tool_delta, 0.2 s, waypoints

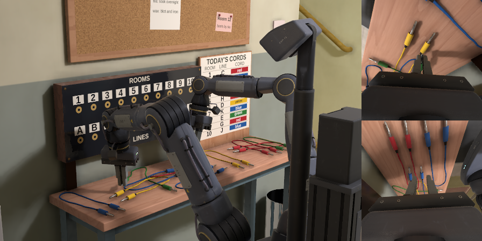R 38 533 1768, -19 97 -18, 69 0 -72, 25. L -189 588 1567, 4 98 19, -98 0 20, 5. Base. Camera 630, 0 24 97, 100 0 0

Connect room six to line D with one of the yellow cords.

R500500500500500500500 L496523507502500516495 B500500500
